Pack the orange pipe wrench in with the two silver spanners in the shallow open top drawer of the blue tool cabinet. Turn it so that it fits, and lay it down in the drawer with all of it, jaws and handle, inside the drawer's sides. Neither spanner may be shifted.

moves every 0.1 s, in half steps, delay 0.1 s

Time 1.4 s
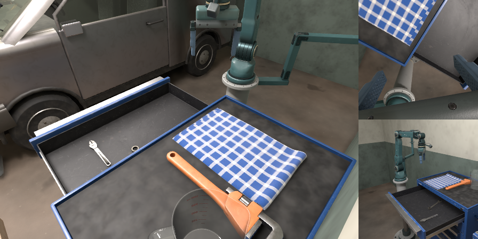C540 R525570409500600500400500503110

hold
R501506487500498500500
R499514467498494501492
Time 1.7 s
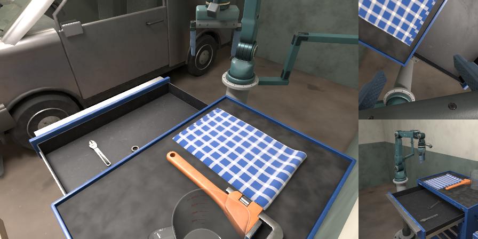C540 R525570408500600500400500503110

R497526437494488502500
R497536409492480502483
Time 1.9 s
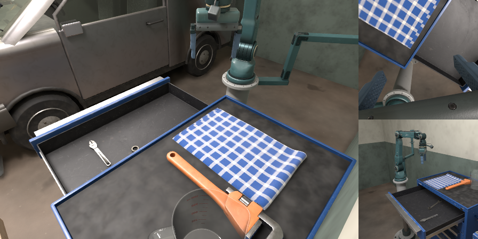C540 R525572403499600498400499500110

R498544390488472501500
R497548380486466502489
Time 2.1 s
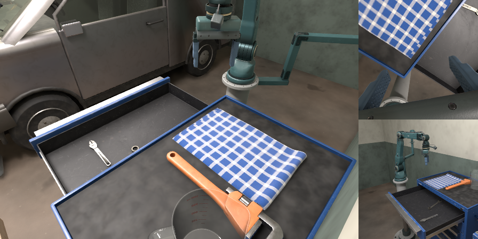C540 R525576393499600495400499491093

R495548379484462502500
R497548378482460503491
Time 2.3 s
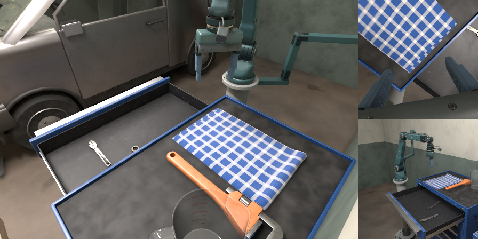C540 R524581381499600490402497479085

R497548378482458503500
R497548380482458503500
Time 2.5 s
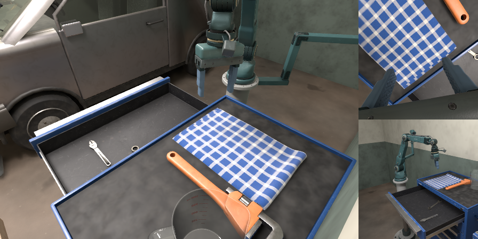C540 R524585369500599485406495466076

R497550380482460503500
R498550382482460503500
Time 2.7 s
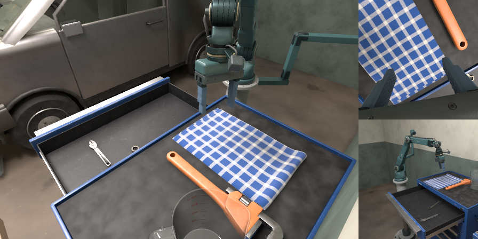C540 R524590358502598479412492454076

R498554382484462502500
R498556384484466502500
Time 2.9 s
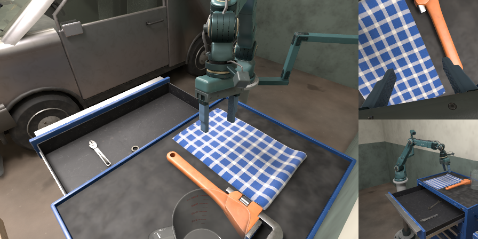C540 R524595347504597475419488443076

R500562390488474501500
R500564396492482500500
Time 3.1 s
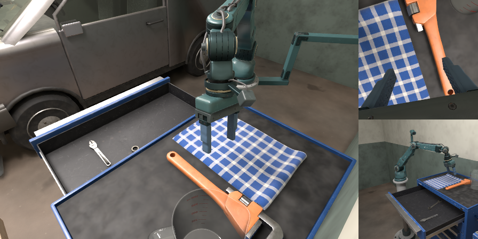C540 R524601336506596471425485436076

R501562416496492501500
R501554444
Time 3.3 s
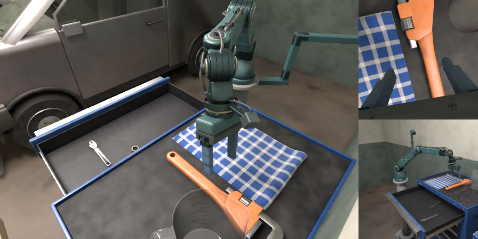C540 R524607327507595470427485433076

R501534468498500501500
hold
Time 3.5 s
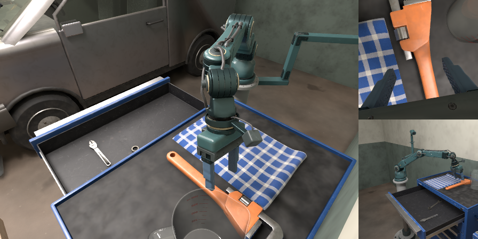C540 R524611323507595470427484433076

R499502496
R500500500
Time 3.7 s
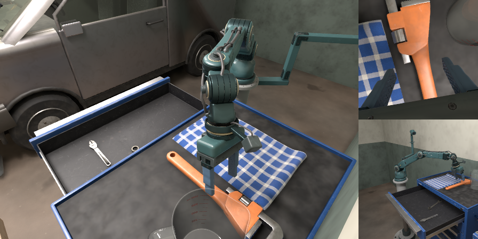C540 R524612323507595470427484434076

hold
R500502500
R506514498504498499500
R510528497506496498500
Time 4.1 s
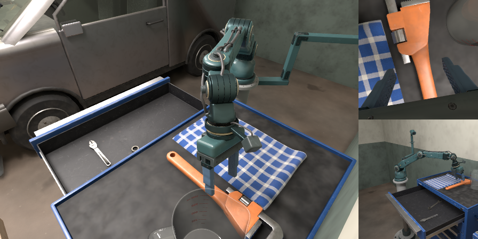C540 R524612323507595470427484434076

R510540493
R506542490502498499500
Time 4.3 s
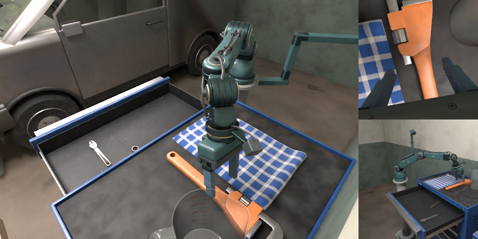C540 R525615322508596472428486432076

R504538491
R502530491
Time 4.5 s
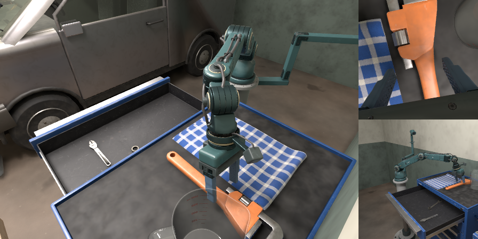C540 R526619321508596473428486432076

hold
hold
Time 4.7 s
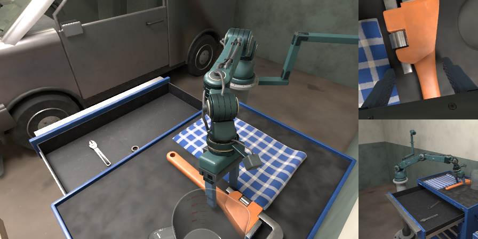C540 R526621321508596473428487432076

hold
R499506498500500500460
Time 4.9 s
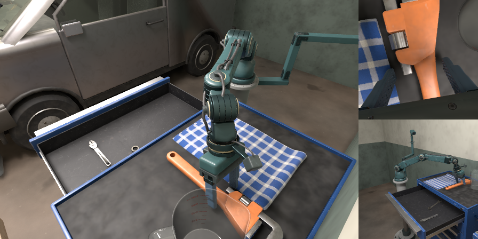C540 R526621321508596473428487432076

R499506498500500500460
R500506500500500500460
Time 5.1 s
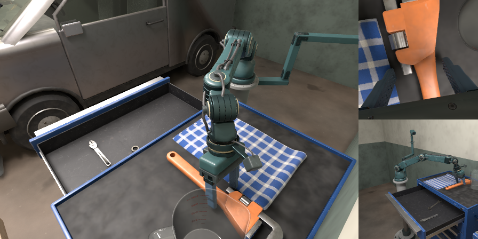C540 R526621321508596473428487432076

hold
R499504498501502502460
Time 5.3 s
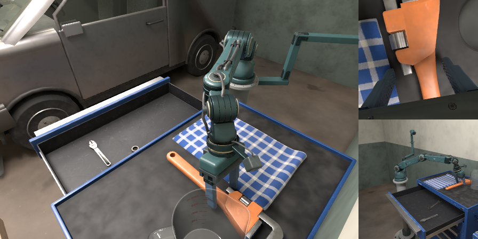C540 R526622321509596473428487432060

R498504499501500502490
R498504499500500500490
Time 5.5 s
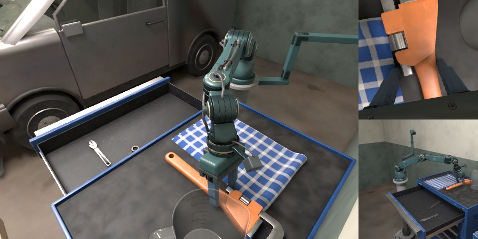C540 R526622321508596473428487432060

R498496499498500501490
R498482499
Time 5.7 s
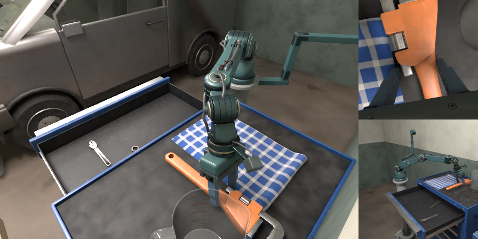C540 R526622321509596473428487432060

R495462504
R492438508
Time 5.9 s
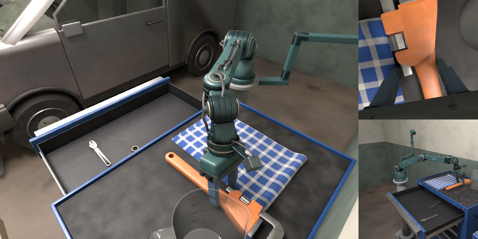C540 R526621321508596474428488432060

R490432515
R489438520
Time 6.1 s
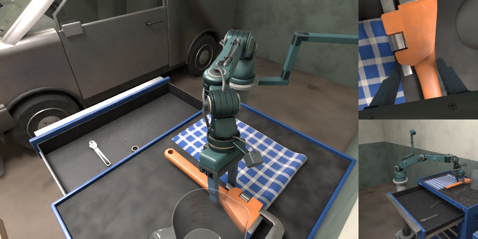C540 R525615322508596473428487432059

R492458517
R494476510
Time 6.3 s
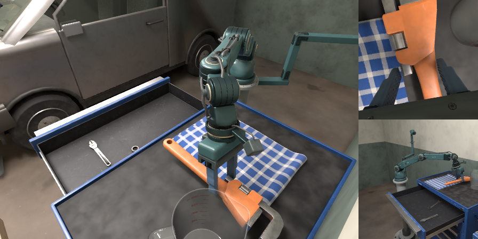C540 R524610324508596473428487432059

hold
hold
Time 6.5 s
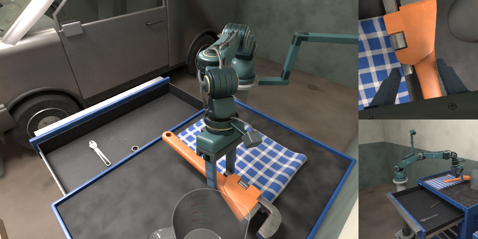C540 R524609325508596473428487432059

R499494502
R488494516
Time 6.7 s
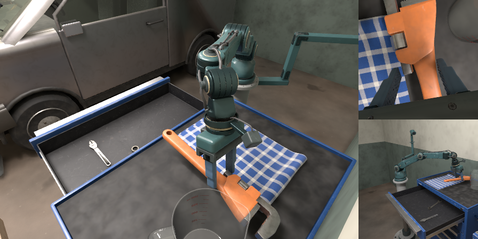C540 R524609325508596473428487432059

R478492533
R467494551
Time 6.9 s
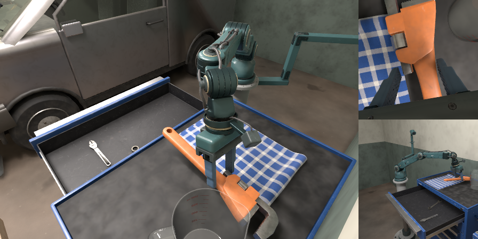C540 R523609326508596473428487432059

R462494558
R458494564
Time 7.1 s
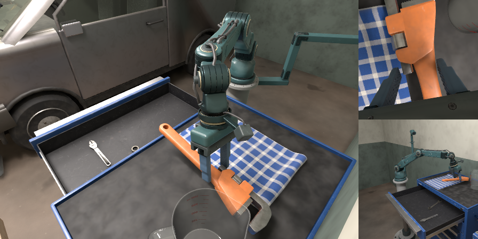C540 R519609331508596473428487432059

R460492563498502499500
R460492563498512499500
